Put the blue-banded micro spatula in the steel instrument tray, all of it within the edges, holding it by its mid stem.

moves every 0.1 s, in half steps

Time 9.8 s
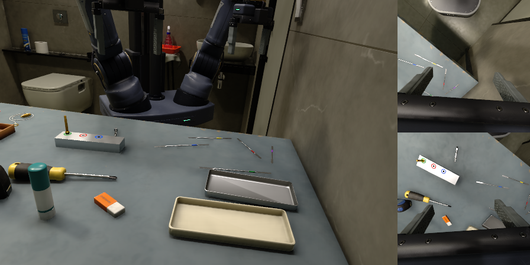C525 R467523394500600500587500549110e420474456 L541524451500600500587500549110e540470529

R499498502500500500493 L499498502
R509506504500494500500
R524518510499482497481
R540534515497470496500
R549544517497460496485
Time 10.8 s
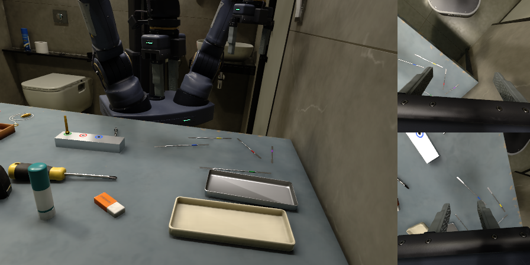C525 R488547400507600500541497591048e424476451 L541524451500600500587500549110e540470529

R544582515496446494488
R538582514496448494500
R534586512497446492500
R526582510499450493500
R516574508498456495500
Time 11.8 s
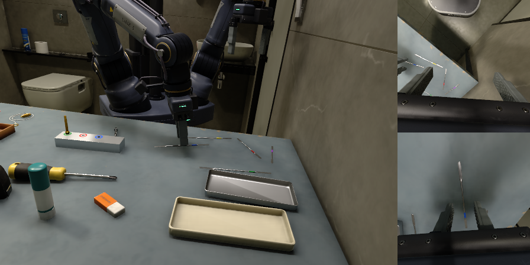C525 R498578403514599503477500597036e429486438 L541524451500600500587500549110e540470529

R499498502500500500500
R499498502
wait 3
R498496504
hold
hold
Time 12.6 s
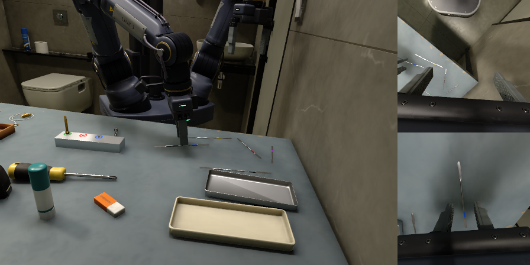C525 R498577403514599503477500597036e429485438 L541524451500600500587500549110e540470529

hold
R499500502500500500494
R502504501
R503508499500500500488
R503508499
R503508499498500499495
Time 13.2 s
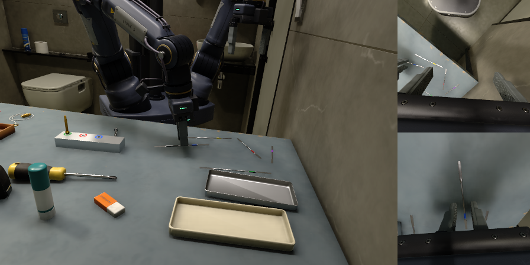C525 R498579403514599504477500597024e430486437 L541524451500600500587500549110e540470529

R504508500
R504508500
R503508499
R500510500
R499510502
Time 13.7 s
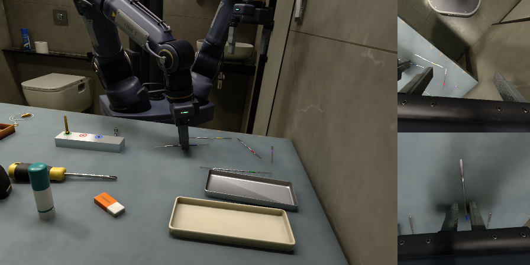C525 R499581402514599503477500597020e431487436 L541524451500600500587500549110e540470529

R499498502
hold
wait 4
R499498502500500500481
hold
hold
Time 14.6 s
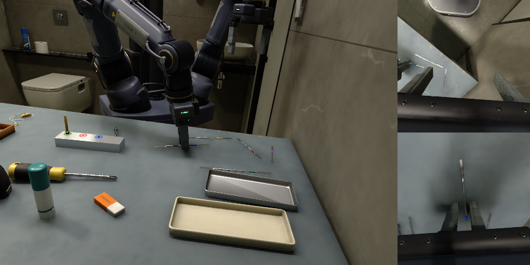C525 R499581402514599503477500597019e431487436 L541524451500600500587500549110e540470529

hold
hold
hold
hold
hold
R499486502
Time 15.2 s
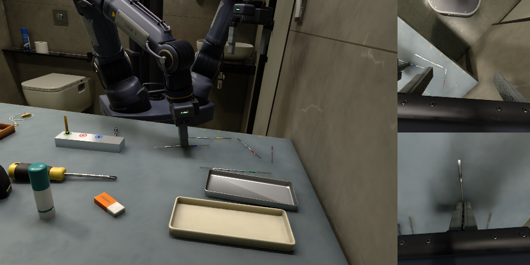C525 R499581402514599503477500597002e431487436 L541524451500600500587500549110e540470529

R503472499
R509458491498502499500
R519452480496504500500
R535450459493510501500
R551454440488516501500
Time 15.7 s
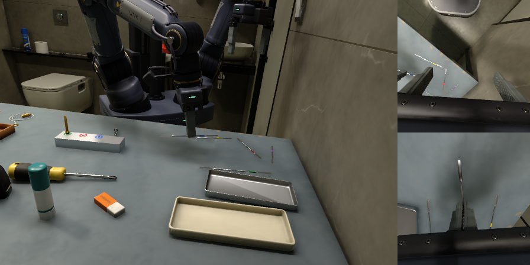C525 R505570396514599499482504598002e433486437 L541524451500600500587500549110e540470529

R563466428485520499500
R568478424483520498500
R566492423485520499500
R567500421485520499500
R567506421483520498500
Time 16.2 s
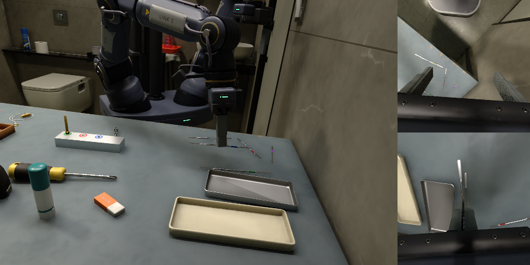C525 R523566375512598484500517599002e451496432 L541524451500600500587500549110e540470529

R566514423483520498500
R561522429485518499500
R552528438487516500500
R537530456487512498500
R520526472490510497500
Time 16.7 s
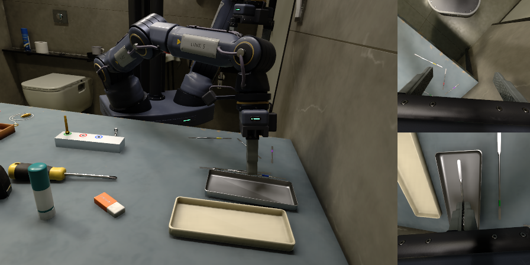C525 R536573359509595471514528595002e472515430 L541524451500600500587500549110e540470529

R508514488
hold
R499500502
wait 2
R497498501
R497500501
R497504501
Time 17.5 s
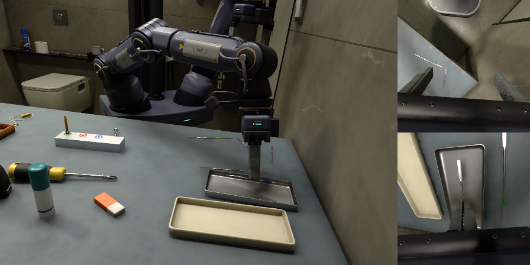C525 R537574358509595469516529594002e474518430 L541524451500600500587500549110e540470529

R497508501
R497508501
R497508501
R497508501
R497508501
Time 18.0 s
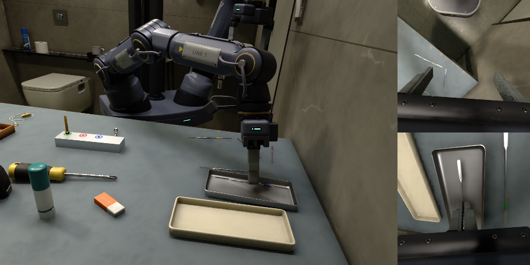C525 R537577358509595470516529594002e473519429 L541524451500600500587500549110e540470529

R499508502
R499508502
R498508504
R496508503
R497506501
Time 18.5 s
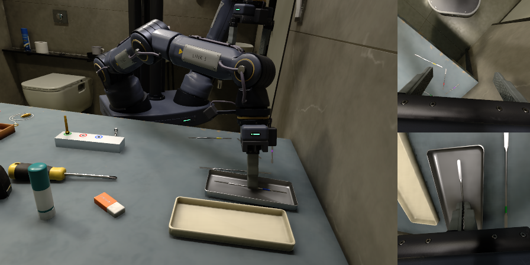C525 R537579358509595470516529594002e473519429 L541524451500600500587500549110e540470529

R497504501
R499504502
R499504502
R499498502
hold
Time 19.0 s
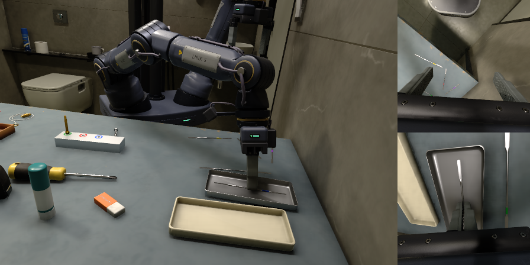C525 R537580358509595470516529594002e473519429 L541524451500600500587500549110e540470529

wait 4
R499496502500500500511
R499494502
hold
hold
hold
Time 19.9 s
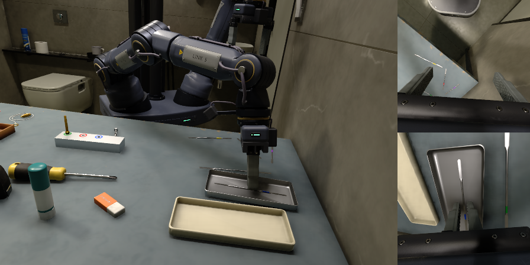C525 R537579358509595470516529594013e473519429 L541524451500600500587500549110e540470529

hold
hold
hold
R496484503
R496468503500500500511
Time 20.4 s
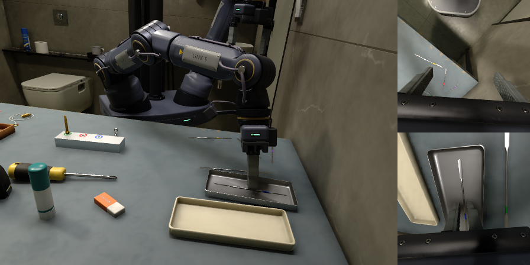C525 R537579358509595470516529594013e473519429 L541524451500600500587500549110e540470529

R495446506
R492432512500500500533
R483422521
R474424530500500500540
R474440532500500500538
